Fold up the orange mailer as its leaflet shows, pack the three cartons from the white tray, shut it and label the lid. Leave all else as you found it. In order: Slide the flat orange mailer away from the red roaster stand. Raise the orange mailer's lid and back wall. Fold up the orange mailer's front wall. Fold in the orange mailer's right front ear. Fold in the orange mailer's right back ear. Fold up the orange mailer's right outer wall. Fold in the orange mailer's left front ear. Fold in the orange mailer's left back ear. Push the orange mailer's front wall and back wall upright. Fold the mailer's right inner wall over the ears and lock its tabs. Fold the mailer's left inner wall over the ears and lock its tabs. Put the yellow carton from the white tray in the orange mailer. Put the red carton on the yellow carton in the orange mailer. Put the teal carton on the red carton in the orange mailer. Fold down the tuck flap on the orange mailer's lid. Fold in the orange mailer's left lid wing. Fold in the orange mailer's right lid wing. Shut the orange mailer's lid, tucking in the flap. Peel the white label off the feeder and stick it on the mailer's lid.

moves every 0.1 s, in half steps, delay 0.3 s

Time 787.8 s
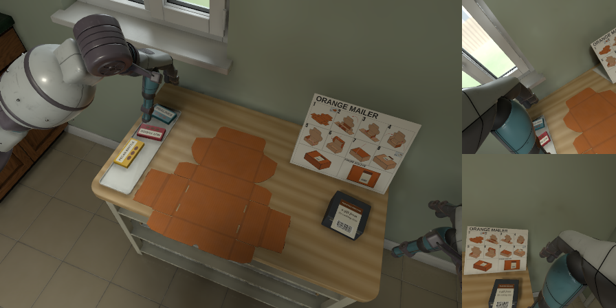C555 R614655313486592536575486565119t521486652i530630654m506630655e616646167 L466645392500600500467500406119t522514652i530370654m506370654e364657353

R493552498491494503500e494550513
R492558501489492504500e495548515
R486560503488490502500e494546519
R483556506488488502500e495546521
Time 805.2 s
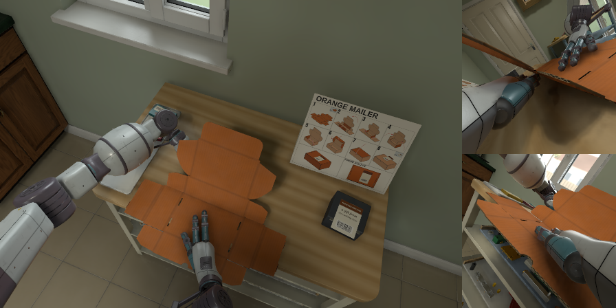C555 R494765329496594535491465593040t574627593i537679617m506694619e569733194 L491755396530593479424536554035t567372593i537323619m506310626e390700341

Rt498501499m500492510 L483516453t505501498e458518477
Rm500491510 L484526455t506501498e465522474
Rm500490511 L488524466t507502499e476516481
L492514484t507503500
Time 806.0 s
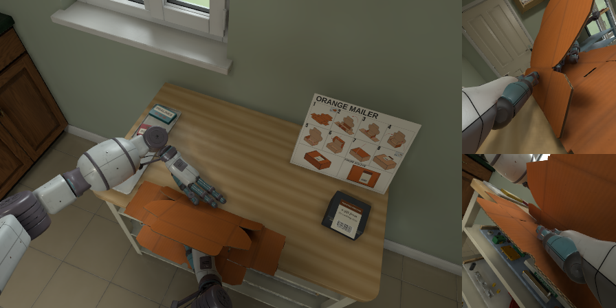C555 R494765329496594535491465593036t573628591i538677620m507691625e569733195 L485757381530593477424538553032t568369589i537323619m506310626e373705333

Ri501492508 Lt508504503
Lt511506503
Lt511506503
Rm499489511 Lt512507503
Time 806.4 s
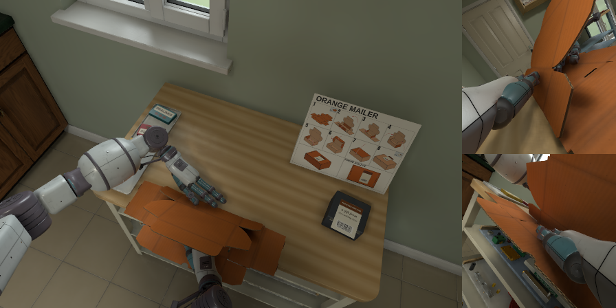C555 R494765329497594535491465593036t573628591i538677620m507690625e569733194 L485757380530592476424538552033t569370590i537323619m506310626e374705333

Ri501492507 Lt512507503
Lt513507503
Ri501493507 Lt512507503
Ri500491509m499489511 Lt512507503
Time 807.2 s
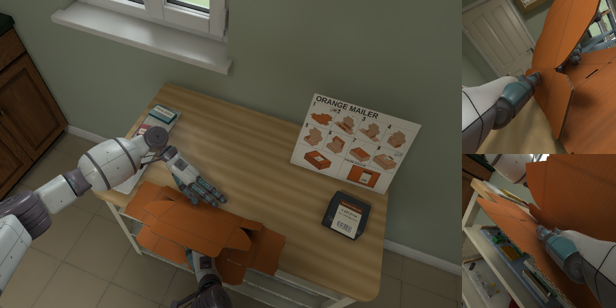C555 R494765330497594535491465593035t573628591i538676620m506690625e569733195 L486757380530592476424538552035t571372591i537323619m506310626e374705333

Ri501493507
Rm499488512 L502502512t510506503
Ri501494507m499489511 L511488537t511506503
Ri501494507 L517482560
Rm500488512 L520488569
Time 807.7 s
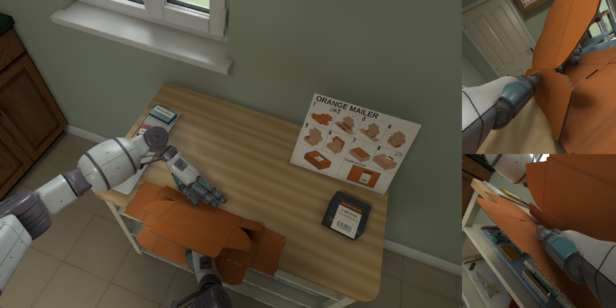C555 R494765329497594535491465593035t573628591i537676620m506690625e569733195 L486757380530592476424538552036t571373592i537323619m506310626e374705333

Ri501494506 L509502569t501501500
Ri501495505 L486514569t499499499
L462508562503500503500t496496498e519470523
L444492552506498506500t492494498e485468518
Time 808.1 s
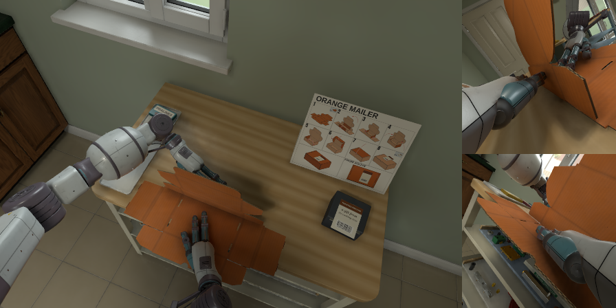C555 R494765329497594535491465593035t573628591i537677620m506690625e569733195 L488754391531592477424538553041t581378594i537323619m506310626e383702338

Rm499488512 L429474544508496510500t494496498e457470511
L419462535508494512500t495497499e439470507
L418454531509494514500
Ri501495505 L415452530510494516500
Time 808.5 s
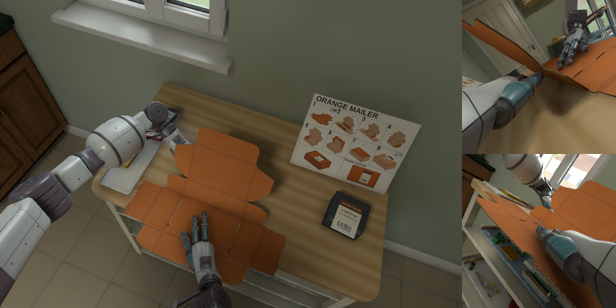C555 R494765330497593535491465593035t573628591i538677620m506690625e569733195 L480753405528594480423535554037t576374592i537323619m506310626e388696343

L415454530508494516500
Rm499487512 L416454532507494514500t501500500
L416452532507494514500e446460502
L415454530507494514500t498500500e448458502
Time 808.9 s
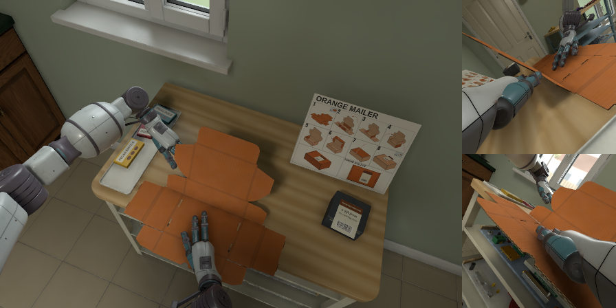C555 R494765329497594535491465593035t573628591i537677620m506690625e569733195 L461743412519598488418522552035t574372592i537323619m506310626e374689344

Ri501496505m500487513 L436464523506496511500t496499500e462468501
Rm500486514 L470484513t495498500
Lt491496500
Lt495498500
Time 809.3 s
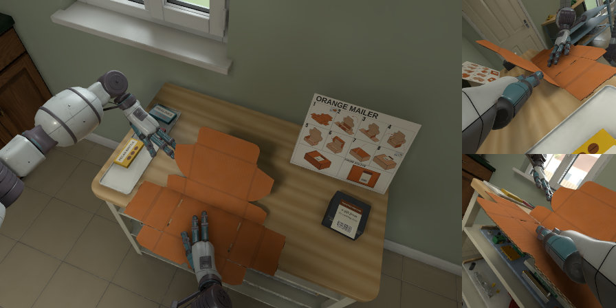C555 R494765330497594535491465593035t573628591i537677620m506690625e569733195 L442733419509599495414510550037t576373591i537323619m506310626e362681344

Lt501500500
Lt506503501i500502502
Ri501496504m499486515 Lt523520512i498511513m500507507
Lt527553534i495529525m500526520
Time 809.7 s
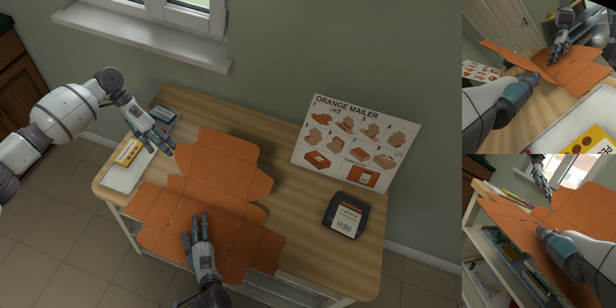C555 R494765330497594535491465593035t573628591i538677620m506690625e569733195 L440732420508600496414509549034t570371592i537323619m506310626e360679344

Lt505588553i494540529m499541523
Lt455609552i495530519m499546519
Rm499487513 Lt426594530i497519509m500530510
Lt443553510m500519504
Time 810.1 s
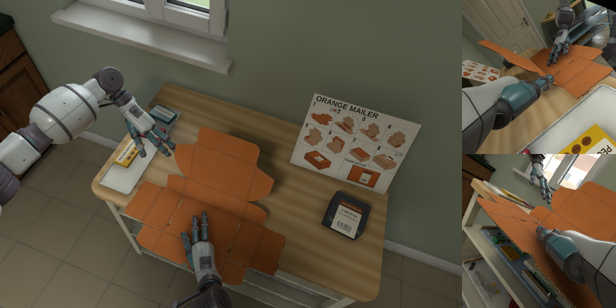C555 R494765329497594535491465593035t573628591i538677620m506690625e569733195 L440732419508600496414509549047t596402612i534342639m506327640e360679344

Lt474526497
Lt488511496
R502514499m500486513 L497498486501498502500t492500499i500503501m500505500
R502504499 L490494461501496502500t494493500i500507501m500507500
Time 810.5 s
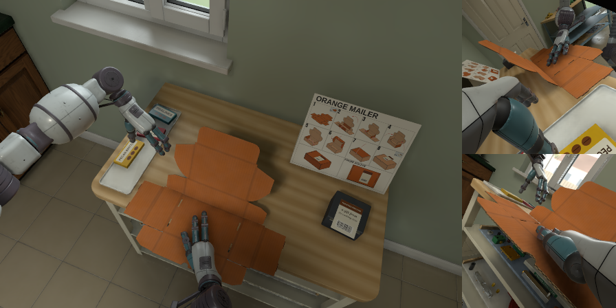C555 R494765329497594535491465593035t573628591i538677620m506690625e569733195 L440732419508600496414509549117t530505655i530370653m506367654e360679344

R502496499i501497503 L484490442501494502500t498488501i500510501m500510500
R501488497 L483490434500494500500t499488500i500510500m500511500
R503480497487500500500i501500500m499488511 L485490433500492500500t500489500i500510500m500511500
R506472498489498500500i499503497m499492508 L487490434500492500500t500489500i500510500m500511500e434490462
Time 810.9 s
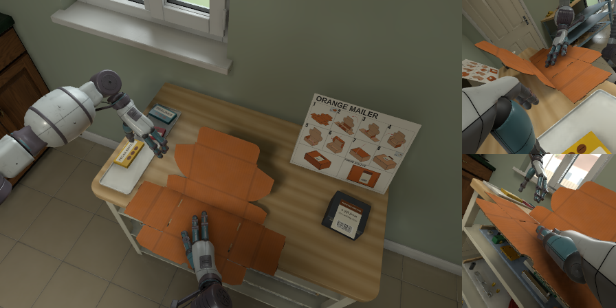C555 R494764330497594534491466594033t573628591i538675622m507688628e569733195 L439731414507600496412507548111t522506653i530376655m506374654e355680342

R508462499489494500500m499495505 L487488434500494500500t500489500i500511500m500511500
R509450501487492500500m499497503 L485488433500494500500t500489500i500511500m500511500
R516456486489486500500i500501499m500509491 L500492434501494502500t500489500i500511500m500511500
R530476460493476498500m501511489 L531502436499494503500t500490500i500511500m500511500
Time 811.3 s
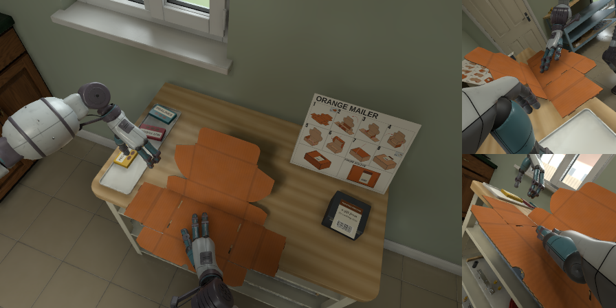C555 R495759329497595530490470595029t573628591i539675622m506679636e572732199 L436729401506600498410506543086t522494653i530387655m506387654e340679333

R541492441497468499500m501511489e599404463 L556506436499494503500t500491500i500511500m500511500
R545496435498464501500 L565504437501492502500t500492500i500511500m500511500
R545494435496464501500 L567506443501492502500t500501500i500502500m500501500
R543496436496464501500m500501499 L567510449t501490498i500508498m500503499e520514510
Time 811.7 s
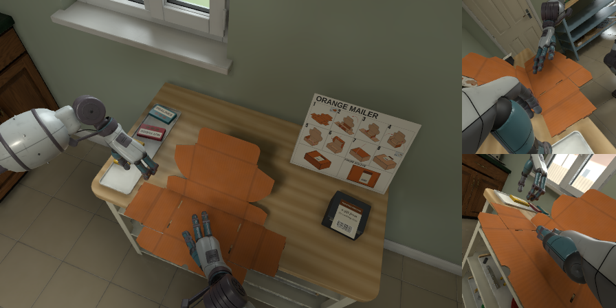C555 R499751323495597523476476594033t573628591i538677620m506686629e583723202 L439728385503600499408504538056t522479653i529403655m506402654e331678327

R537502436497464503500 L572512458500496500500t500501500i500503500m500502500
R530512434499464504500 L577514465t500497500i500504500m500504500
R523520433499466504500 L580516468500498500500t499500501m500504501
R519524434499466504500 L580516470500498500500t500491499i500505499m500502500
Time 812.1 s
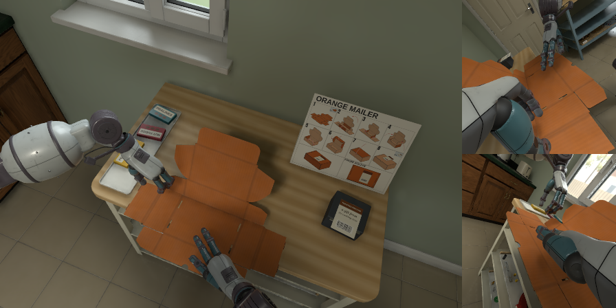C555 R507750311491597521454477586035t573628591i538677620m506689626e603698194 L451728374502600500406502534046t522475653i529410654m506407654e333680327

R517528435499466504500 L580516470500498500500t500501500i501500500
R516532437499468504500 L580516470500498500500t500501500i500499500m500501500e556522521
R512548449499476503500 L577522471t500503501
R505576471498492501500 L569536474502498499500
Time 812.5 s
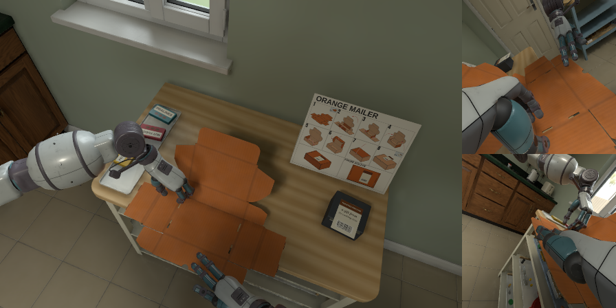C555 R513753295483597518431476568035t573628591i538677620m506690626e613677188 L471732366501600500405501532034t522468653i529415654m506413654e344686332

R497574486496500499500 L550538480
R496538495 L525518491
hold
hold
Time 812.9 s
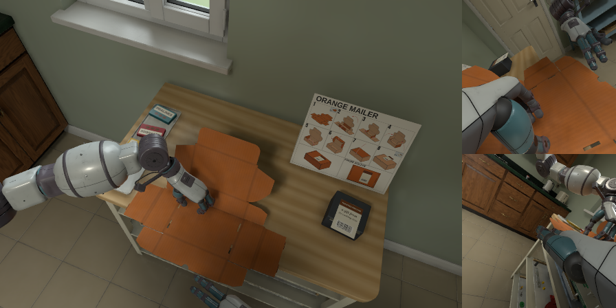C555 R514766285480597515423475559035t573628591i538677620m506690626e615671188 L487738360500600500405500530037t521471653i529413654m506413655e356692335

R499500498 L497502499
hold
hold
hold
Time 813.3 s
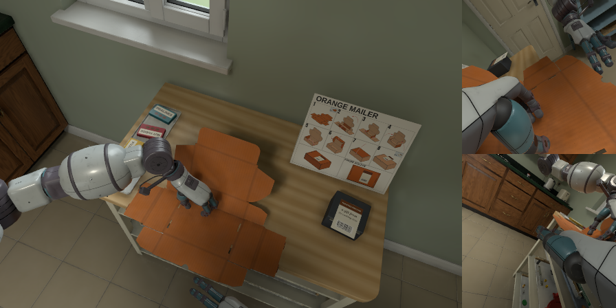C555 R514768285481597514423476559035t573628591i538677620m506690626e615673188 L488739360500600500405500530037t521471654i529413654m506413655e358694335

L499500498
hold
R502500499
hold
R499500503 L500504500
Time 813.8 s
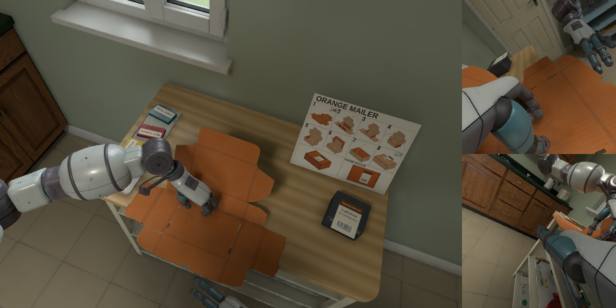C555 R514768285481597514423476559035t573628591i538677620m506690626e615673188 L488739360500600500405500530037t521471654i529413654m506413655e358694335

R495500510499506498500 L498522494500502500500
R490498520499512496500 L498540488
R488494526497516497500 L499538490
R492490526497516497500 L499526496
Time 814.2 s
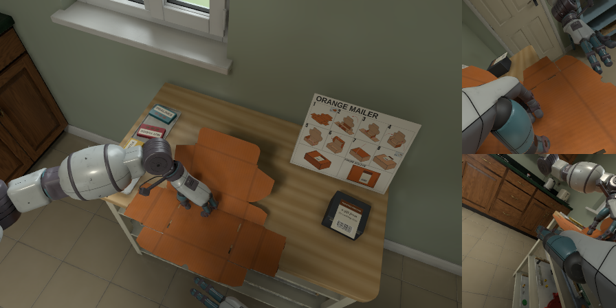C555 R514768285481597514423476559035t573628591i538677620m506690626e615673188 L488739359500600500405500530037t521471654i529413654m506413655e358694335

R498472520499510496500 L499528496498502501500t501500500
R503452516499504496500m496501498
R507442519497502497500m495502497 Lt502499500i501499501
R507440521m495503496 Lm500499500
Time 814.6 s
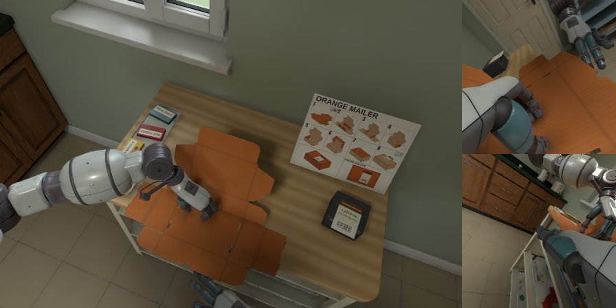C555 R512767289484598514429479567035t573628591i538677620m510688627e612680188 L488744358500600501405500531037t520471653i529414654m506413655e358696334

R509442526496502499500 Lt502498500i502498501
R514448533495500498500m496503497e511482526
R515456543497500497500e509488531 Lt502497500i502498501
R517464549497502499500m497503496 Lt502497500
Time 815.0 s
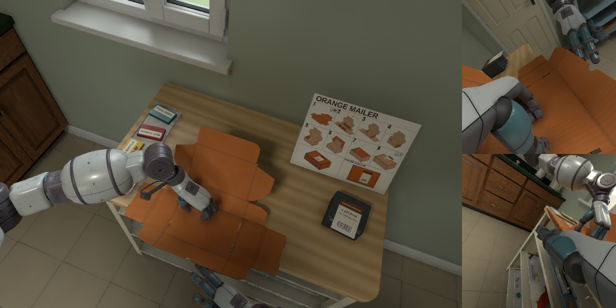C555 R513757292487598513429482568034t573628591i538677620m507687628e613677188 L488744358500600500405500532038t520472653i529414654m506414654e359696334

R519476555497502499500m497504495 Lt502497500
R523490558497500497500m496506493 Lt502497500i501497501
R523504560497502497500m495506494
R522514556m494505494
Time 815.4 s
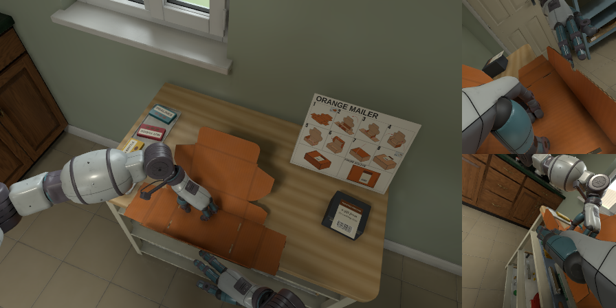C555 R516748300490599509429486569034t573628591i538677620m507687629e615675195 L488744358500600500405500531038t521472653i530414654m506413654e358696334

R515512535m493503496 Lt503496500
R508506516m493503496
Rm493501499 Li500497502
hold
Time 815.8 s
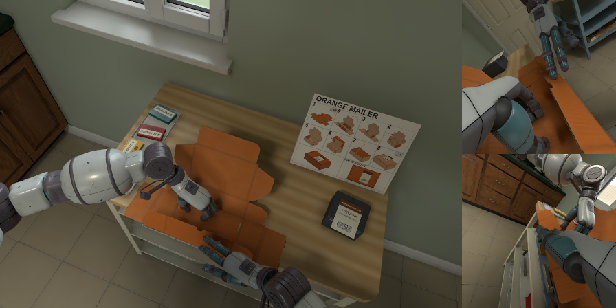C555 R520748310492599507428489568036t573628591i538677620m509691624e614679202 L488744358500600500405500532038t521472653i530414654m506413654e358696334

R503500503497502499500m494498502
Rm495498502
Rm495498502 Li501495501
Rm496498502
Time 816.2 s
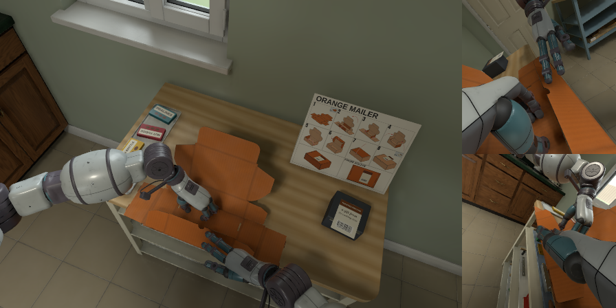C555 R521749312492599508428489569037t573628591i538677620m506693622e613680203 L488744358501600500405501532037t521471653i530415655m506413654e358696334

Rm496497503
Rm496498502 Li500495500
Rm496497503 Lt503497500
Rm496496504
R502502499m496496505
R493496475501504502500m497496505 Li501496501
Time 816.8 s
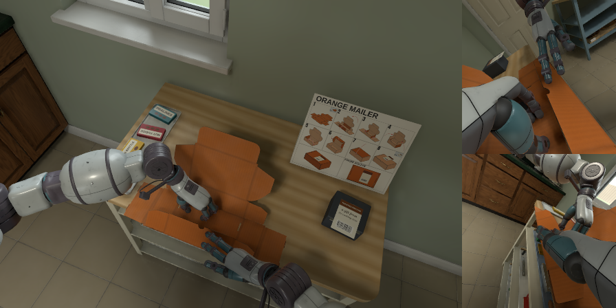C555 R521748312492599508428489568037t573628591i538677620m505692622e614680203 L488744358501600500405501532037t521470653i530414655m506413654e358696334

R485494450503504503500m497496505 Lt503498500
R478504438503504503500m499496505
R479516442501500504500m500497503
R499520460501492502500 Lt503498500
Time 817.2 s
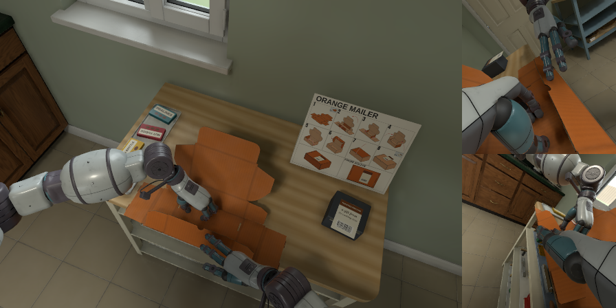C555 R519747308491599509429487569036t573628591i538677620m504690625e614679201 L488744358500600500405500532037t522470653i530413654m506413654e358696334

R523516481499484496500m502501498
R544508499495476493500m503503497
R559502511495470491500
R563498516494466489500 Lt503499500
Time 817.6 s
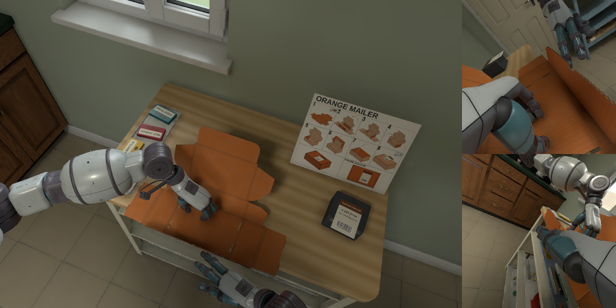C555 R517750297490599511427485566034t573628591i538677620m503687629e615674193 L488744358500600500405500532037t521470653i530413654m506413654e358696334

R564496518492466490500
R564496518492466490500
R564496518494466489500
R564496518494466489500
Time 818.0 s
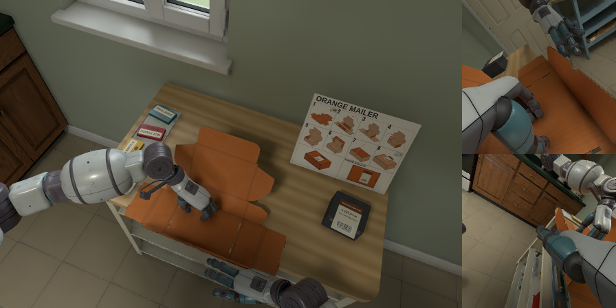C555 R530750299496600506413493548035t573628591i538677620m506690626e617669195 L488744358500600500405500532037t522470653i530413654m506413654e358696334

R564496518492466488500 Li500495502
R564496518492466488500
R560496521494470489500e501502538
R548500534495480491500e500506542
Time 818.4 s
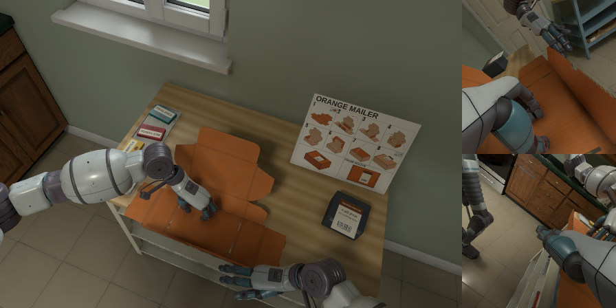C555 R544749301502600502403501524035t573628591i538677620m506690626e617668200 L488744358500600500405500532037t522471653i530413654m506413654e358696334

R532500550496490495500 Li500494501
R523500560 Lt503499501
R518500562
R512502559 Li500494501
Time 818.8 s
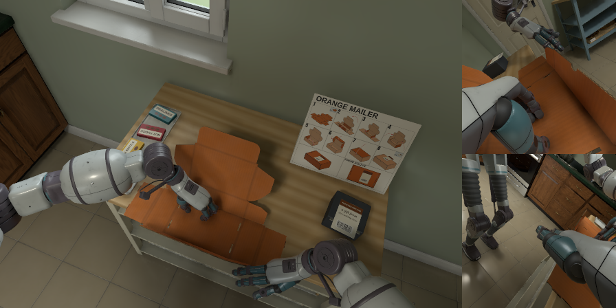C555 R555749307508600500400508505035t573628591i538677620m507690626e617669207 L488744358501600500405501532037t521471653i530414655m506413654e358696334

R510500558m499500500 Li500494501
R504496558
R494494555m496500500 Li500493501
R482492551
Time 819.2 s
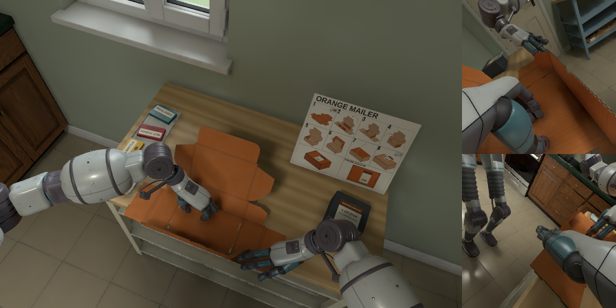C555 R558748319508600499400508504035t573628591i538677620m509690626e615674218 L488744358500600500405500532037t521470654i530414655m506413654e358696334

R470492547e488506544 Lt503500500
R461494539m498500499
R455498529 Li501493501
R451504517m500501499 Lt503500500
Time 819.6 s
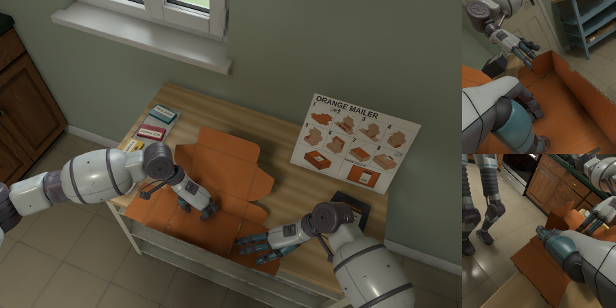C555 R556746330508600499400508505035t573628591i538677620m506689627e612678228 L488744358500600500405500532037t521470654i530414655m506413654e358696334

R448506508m501501500
R447512495i499501499m502500500
R453514487
R473510488
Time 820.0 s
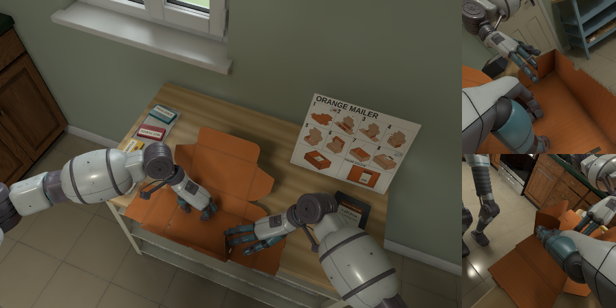C555 R546746335509600499401509505035t573628591i538677620m504690625e610680236 L488744358500600500405500532037t522470653i530413654m506413654e358696334

L499528496t502501500
R501502502 Li500493501
Ri500500499
hold
